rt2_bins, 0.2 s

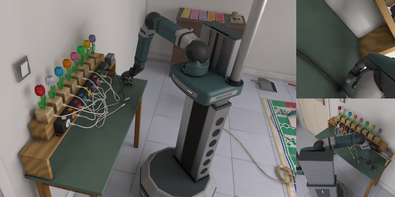R 156 -554 7, -19 -10 -98, 43 -90 1, 14, tips 17 26 107, 18 66 108, 6 44 74. Base. Camera 877 855 1040, -44 -68 -59, -86 50 7

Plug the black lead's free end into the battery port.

0 128 128 121 128 128 128 229 128 129 128 128 126 128 128 128 128 128 128 128
